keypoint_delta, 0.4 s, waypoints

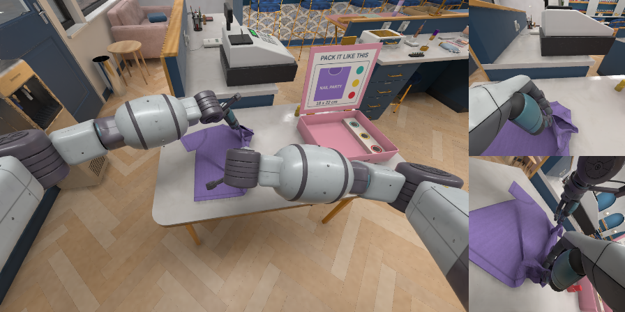R 62 549 373, 35 94 6, -12 -2 99, 1, tips 22 50 151, 30 71 153, 6 71 154. L 6 533 625, 50 86 9, 32 -9 -94, 0, tips 22 -50 151, 30 -68 153, 6 -70 153. Base. Head -5 50. Camera 622, 0 77 64, 100 0 0

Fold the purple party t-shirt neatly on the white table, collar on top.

R522493504483506500485506492t500502499i500497499m500500499 L535490507479511496481509496t501497499i500502499m500498500 B500500500 E500500
